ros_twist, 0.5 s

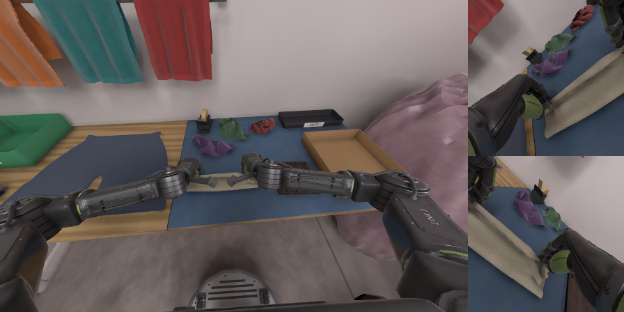R 500 -74 832, 25 3 -97, 95 20 25, 0, tips 15 41 125, 23 50 125, 4 50 126, -13 47 122, -28 49 109. L 491 126 831, 25 2 -97, -97 8 -25, 0, tips 16 -44 122, 22 -56 125, 4 -53 125, -13 -51 122, -27 -53 109. Base. Head -3 46. Camera 103 -4 1343, 69 -4 -72, -5 -100 0

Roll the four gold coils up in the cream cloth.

right_twist: {linear: {x: 0.020, y: 0.001, z: 0.025}, angular: {x: -0.01, y: 0.19, z: -0.02}}
right_gripper: {position: 0.000}
right_thumb: {thumb_x: 0.000, thumb_y: 0.000, thumb_z: 0.000}
right_index: {index_x: 0.000, index_y: 0.000, index_z: 0.000}
right_middle: {middle_x: 0.000, middle_y: 0.000, middle_z: 0.000}
right_ring: {ring_x: 0.000, ring_y: 0.000, ring_z: 0.000}
right_little: {little_x: 0.000, little_y: 0.000, little_z: 0.000}
left_twist: {linear: {x: 0.026, y: 0.000, z: 0.023}, angular: {x: -0.02, y: 0.19, z: -0.04}}
left_gripper: {position: 0.000}
left_thumb: {thumb_x: 0.000, thumb_y: 0.000, thumb_z: 0.000}
left_index: {index_x: 0.000, index_y: 0.000, index_z: 0.000}
left_middle: {middle_x: 0.000, middle_y: 0.000, middle_z: 0.000}
left_ring: {ring_x: 0.000, ring_y: 0.000, ring_z: 0.000}
left_little: {little_x: 0.000, little_y: 0.000, little_z: 0.000}
cmd_vel: {linear: {x: 0.000, y: 0.000}, angular: {z: 0.000}}
head: {pan: 0.00, tilt: 0.00}
